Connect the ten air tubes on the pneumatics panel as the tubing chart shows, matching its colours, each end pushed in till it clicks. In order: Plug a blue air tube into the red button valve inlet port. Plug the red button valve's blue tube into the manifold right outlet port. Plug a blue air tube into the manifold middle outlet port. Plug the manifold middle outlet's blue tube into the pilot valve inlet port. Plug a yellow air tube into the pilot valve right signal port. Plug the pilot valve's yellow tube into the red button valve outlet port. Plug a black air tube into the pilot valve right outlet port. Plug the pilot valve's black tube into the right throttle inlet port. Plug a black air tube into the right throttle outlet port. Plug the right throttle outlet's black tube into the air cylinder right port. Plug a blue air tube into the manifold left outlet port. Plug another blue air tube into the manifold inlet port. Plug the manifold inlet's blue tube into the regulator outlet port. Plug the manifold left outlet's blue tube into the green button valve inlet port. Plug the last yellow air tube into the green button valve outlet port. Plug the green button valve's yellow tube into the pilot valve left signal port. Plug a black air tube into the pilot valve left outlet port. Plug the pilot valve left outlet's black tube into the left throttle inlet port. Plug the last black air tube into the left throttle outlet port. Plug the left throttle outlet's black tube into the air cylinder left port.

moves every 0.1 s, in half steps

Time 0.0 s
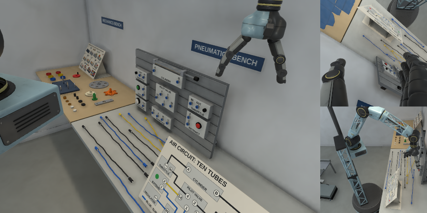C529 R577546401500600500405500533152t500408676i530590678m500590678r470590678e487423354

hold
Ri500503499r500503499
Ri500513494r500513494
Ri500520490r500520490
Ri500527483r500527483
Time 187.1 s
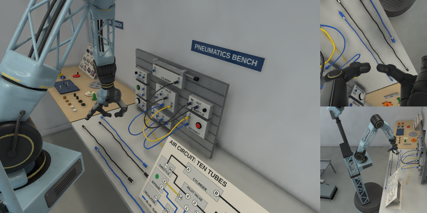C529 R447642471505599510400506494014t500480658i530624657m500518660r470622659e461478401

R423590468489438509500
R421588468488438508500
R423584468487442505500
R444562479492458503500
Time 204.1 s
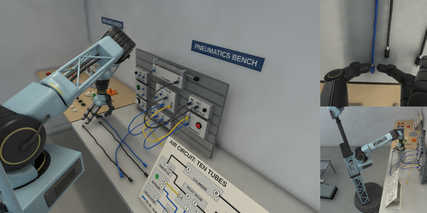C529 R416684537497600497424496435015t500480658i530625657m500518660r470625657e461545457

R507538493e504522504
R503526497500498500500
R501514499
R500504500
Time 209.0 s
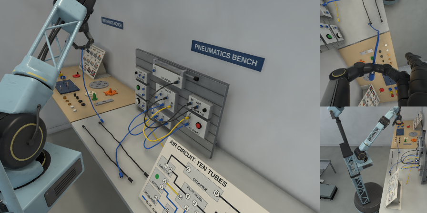C529 R387572558504600506403506476000t500489658i530594676m500507659r470595676e428507447

R511404458508554488500
R543446450506556487500
R568512451505542491500
R583566456503526494500
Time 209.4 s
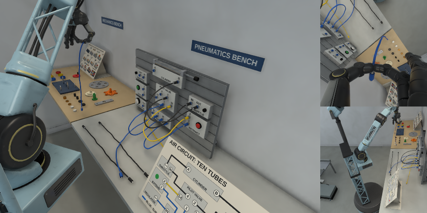C529 R397566547514599509402513511000t500489658i530594676m500507659r470595676e429493436

R589594462500518497500
R586596465500516497500
R583594462500514497500e546496482
R583596462500514497500e545500487
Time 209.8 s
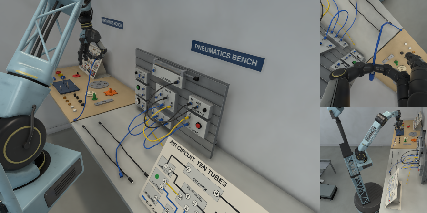C529 R416588540518598507404516523000t500489658i530594676m500507659r470595676e438490430

R585596463500514497500e539502490
R583596465500514497500
R583596465501514496500
R585596463501514496500
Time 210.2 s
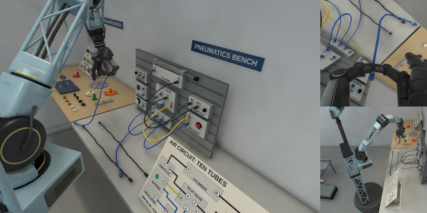C529 R434609532522598505408519534000t500489658i530594676m500507659r470595676e446491429

R583594462500514497500
R583594465500514497500
R583598468501514496500e535528513
R581600471501516496500
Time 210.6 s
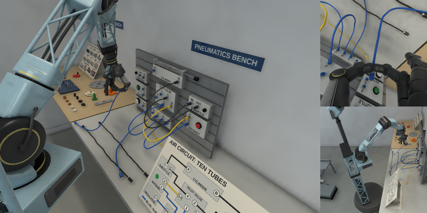C529 R453631525525597503413521544000t500489658i530594676m500507659r470595676e453496430

R580602475500518494500
R577604481500520494500
R572608490500524494500
R572610495500526494500e519572547
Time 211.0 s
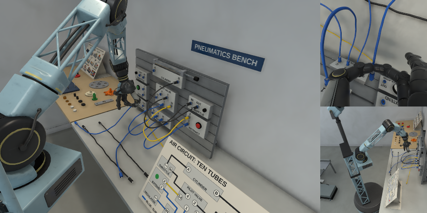C529 R469654521528596497423524558000t500489658i530594676m500507659r470595676e458507438

R572610504500524492500e521582549
R570604509500522492500
R552574515501514496500
R532540515501506499500
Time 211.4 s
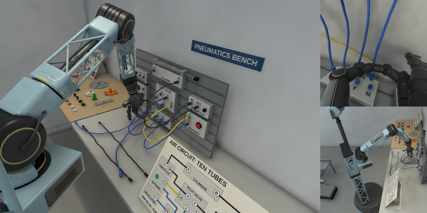C529 R483673523531595492432527568000t500489658i530594676m500507659r470595676e462524447

R516514512
R506506505
hold
R500500500
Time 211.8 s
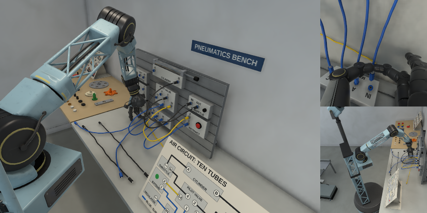C529 R484674524531595493432527568000t500489658i530594676m500507659r470595676e463527449

hold
hold
hold
hold
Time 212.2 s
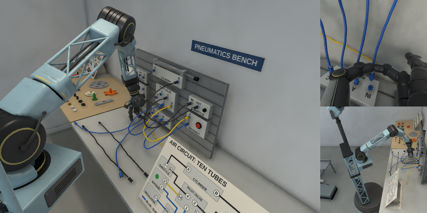C529 R484674524531595493432527568000t500489658i530594676m500507659r470595676e463527449

hold
R500498503
R503496506
R505496507
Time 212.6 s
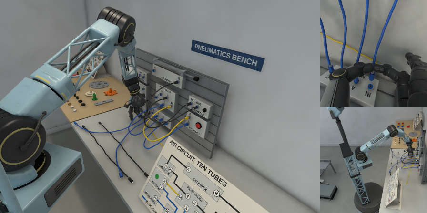C529 R484674525531595493432527568000t500489658i530594676m500507659r470595676e463527449

R506496505
R505494507
R505494507
R505494507
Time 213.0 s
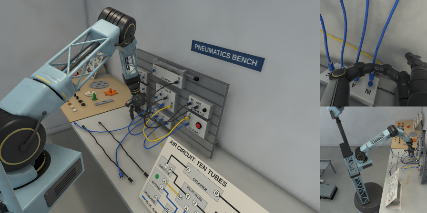C529 R486673527531595493432527568000t500489658i530594676m500507659r470595676e464527449

R505496507
R506498508
R507500507
R509502505
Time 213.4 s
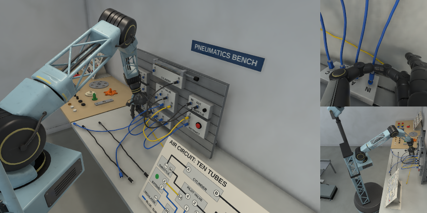C529 R487673528531595493432527568000t500489658i530594676m500507659r470595676e464528449

R509504505
R509504505
R509504505
R509502505
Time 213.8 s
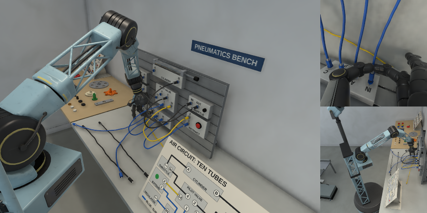C529 R489674529531595493432527568000t500489658i530594676m500507659r470595676e465530449

R507502507
R509502508
R500500500
hold
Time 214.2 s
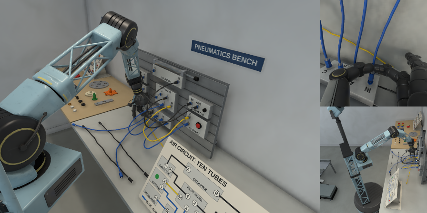C529 R489674530531595493432527568000t500489658i530594676m500507659r470595676e465531450

R500496500
hold
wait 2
R503496503
R504492504
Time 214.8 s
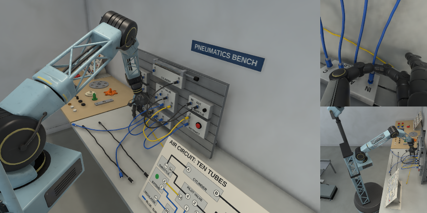C529 R489674530531595493432527568000t500489658i530594676m500507659r470595676e465530450

R509492508
R513492512
R515494513
R516492512t500513491i500501500m500479486r500501500
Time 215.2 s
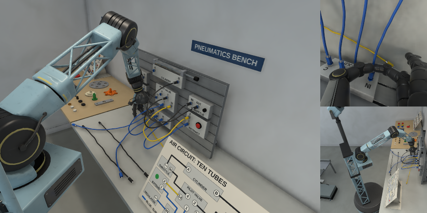C529 R490672531531595493432527568000t500489658i530594676m500507659r470595676e465531450

R515494511t500511493i500503499m500482489r500503499
R513496509t500509494i500506497m500485491r500505497
R515498511t500507496i500508496m500489494r500507496
R516500509t500505497i500509495m500492496r500509495
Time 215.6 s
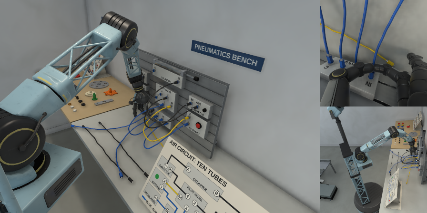C529 R490672532531595493432527568000t500489658i530599674m500507660r470598674e465531450

Rt500503499i500510494m500495498r500511494
R515500511i500510494r500510494
Ri500509495r500508495
Ri500506496r500506496
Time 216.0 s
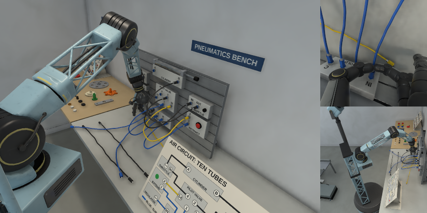C529 R491672532531595493432527568000t500488658i530611667m500509661r470611668e465531450

Ri500503498r500504497
Ri500504496r500503498
Rt500504498
hold
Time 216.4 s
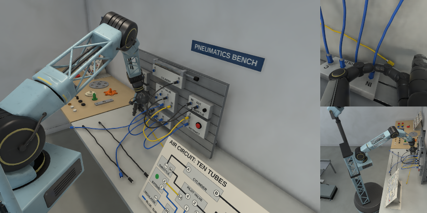C529 R491672532531595493432527568000t500488658i530614666m500509661r470616664e465531450

hold
Ri500506495
R512500508
R507500504t500501499i500507494m500497498r500502498
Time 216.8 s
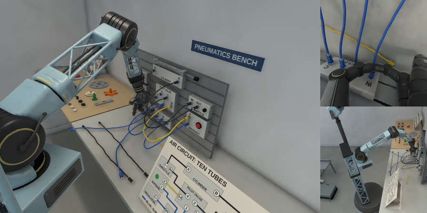C529 R491672532531595493432527568000t500488658i530615665m500509661r470617664e465531450

R501500499t500497500i500508494m500503499r500505496
R500500497t500493500i500508493m500508500r500508494
Rt500493500i500507494m500508500
Rt500494500m500507500
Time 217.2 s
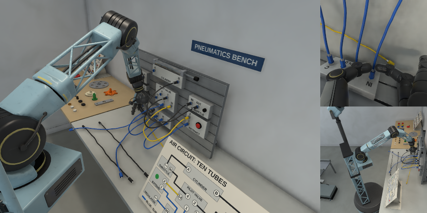C529 R491672531531595493432527569010t500482658i530623658m500515660r470624658e465530449

Rt500497500m500503500r500501499
Rt500499500r500502498
hold
R497498500
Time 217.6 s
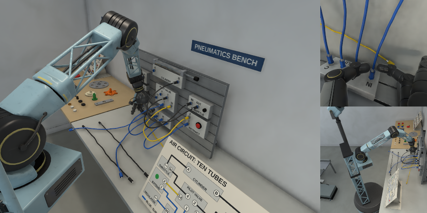C529 R491672531531595493432527568015t500480658i530625657m500518660r470623659e465531449

R484482496500496500500r500503497
R466466493500490500500
R436462487500470503500
R410472480500450506500
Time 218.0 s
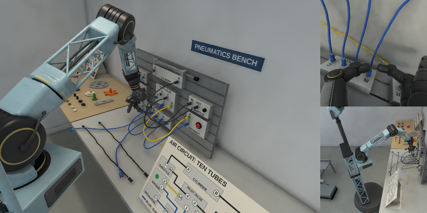C529 R483666530531595496425527561015t500480658i530625657m500518660r470622659e462523447

R405488476500440508500e497450470
R410500477499436510500
R415510477498436509500
R413512477496438510500
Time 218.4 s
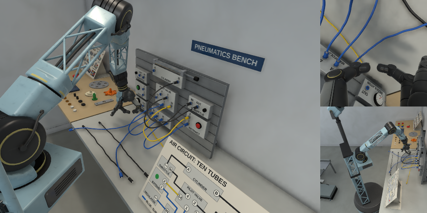C529 R463666525524597509404522519015t500480658i530625657m500518660r470622659e461515442

R407508478496438510500
R406506479496438510500
R398504478493438510500e520506493
R393502475492438509500e521512498
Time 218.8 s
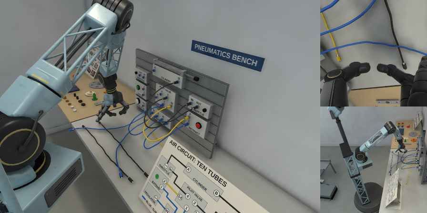C529 R444667521514598514404517478015t500480658i530625657m500518660r470622659e463513440

R388498477490436508500
R381496476490436508500
R379498479489438506500
R379498479487438505500
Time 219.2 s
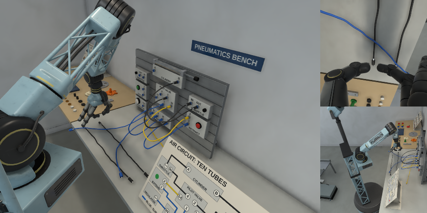C529 R419667516503599511425510434015t500480658i530625657m500518660r470622659e463517443

R377500483489438503500e485540532
R377502483489438501500e475546539
R376502485489438501500
R379504484490440499500
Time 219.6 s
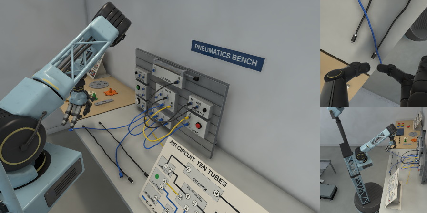C529 R389667511499600501470501405015t500480658i530625657m500518660r470622659e457526451

R407504489493454499500
R443502494494472500500
R474500498497486500500
R491500498
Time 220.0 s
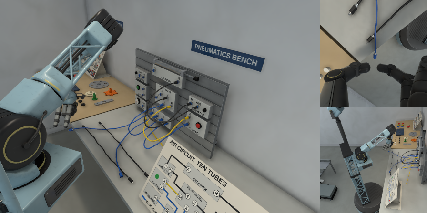C529 R374667510500600497495497400015t500480658i530625657m500518660r470622659e449531456

R496500499500498500500
hold
hold
R506520497504500496500
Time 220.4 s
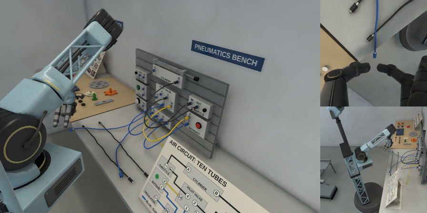C529 R374667510500600497496497400015t500480658i530625657m500518660r470622659e449531457

R511544491509500490500e472502510
R516564488516498482500e452500514
R519572488519498479500
R515566489516498482500
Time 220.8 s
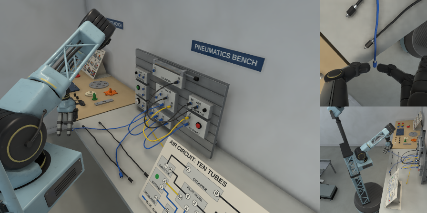C529 R377680508511599506497507400015t500480658i530625657m500518660r470622659e440532459

R510556492512500487500
R507538495
R503520497
hold
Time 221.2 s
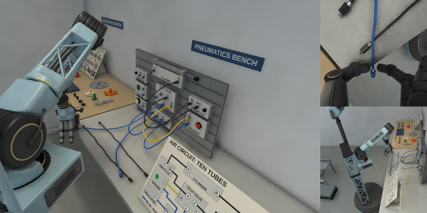C529 R379689507517598512497512401015t500480658i530625657m500518660r470622659e433534462

hold
hold
Rt500502500m500498500r500502498
Rt500505500m500495500
Rm500495500
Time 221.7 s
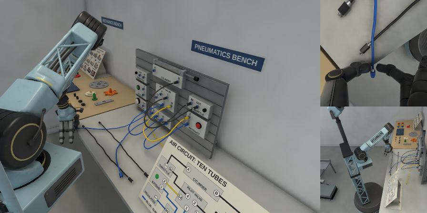C529 R379689507517598512497512401010t500482658i530625657m500515660r470621660e432534462

Rt500504500m500495500r500503497
Rt500504500m500495500
Rm500498500
Rt500504500m500500499
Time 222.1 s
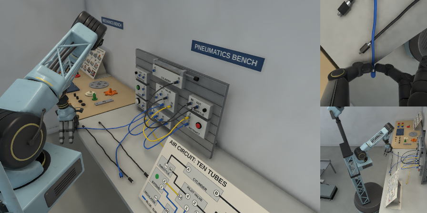C529 R379689507517598512497512401003t500486658i530625657m500512661r470621661e432534462

R501502501t500504500
Rt500504500
Rt500504500
Rt500504500
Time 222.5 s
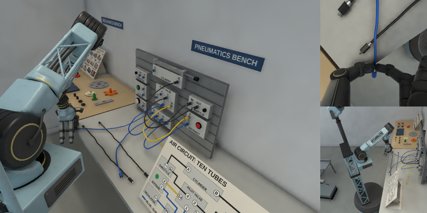C529 R379689507517598512497512401000t500491658i530625657m500514660r470621661e432534462

hold
Rt500504500m500499500
Rt500501499m500495498
Rt500507495i500497503m500485492r500501499
Rt500513490i500493506m500476484r500497502
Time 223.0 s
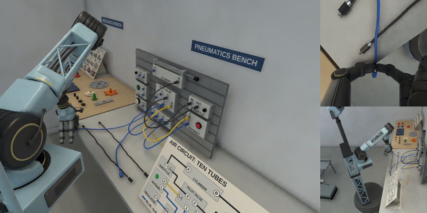C529 R379689507517598512497512401000t500492658i530624657m500514660r470620661e432534462

R501500499t500515489i500491508m500473482r500494505
R503492500i500492506r500493505
R506482500t500514490i500492506m500476484r500495503
R510470501i500493505m500477485r500496503e515482489
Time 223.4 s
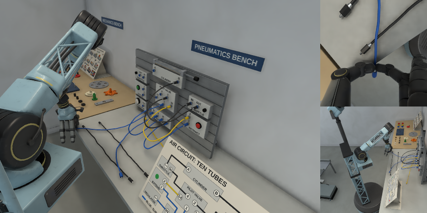C529 R379687507517598512497512401000t500492658i530611668m500513660r470611668e433533461

R514466499r500493504e521478486
R511478499m500476484
R503492500i500501499r500497502
Rt500515489m500475483r500496502
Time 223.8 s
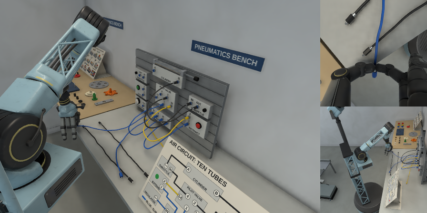C529 R381683507517598512497512401000t500492658i530606672m500513660r470604672e436529459

R500500500
Rm500474483r500497501
Rm500474482r500497501
Rt500516488r500496502
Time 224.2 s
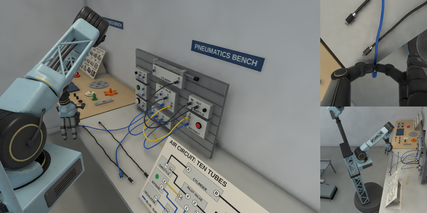C529 R381683507517598512497512401000t500492658i530603674m500513660r470600674e436529459

R501498499r500495502
R507480501500506500500
R516456501497514500500r500497501
R538448502495532506500
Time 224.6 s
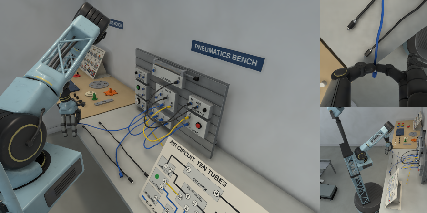C529 R384677507517598509489511401000t500492658i530603674m500513660r470595676e437526458

R562456503492550512500e568482473
R578472503489562515500e581496474
R582486505491566516500e581502474
R580492510494566516500m500474482e581506471
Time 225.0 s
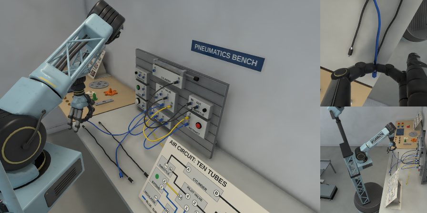C529 R400671508508600497445502416000t500492658i530603674m500513660r470595676e453523451

R584494514495564517500
R590496523498564520500
R594496534500564521500
R598496546503564524500
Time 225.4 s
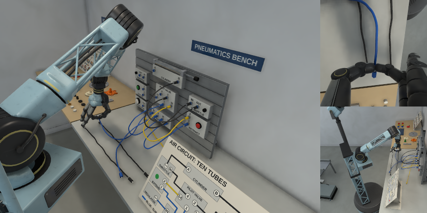C529 R417670512493600496416492447000t500492658i530603674m500513660r470595676e470526444

R602498560507564525500
R599498563510566522500e579530458
R591500561512566519500m500474482
R582500556515566516500
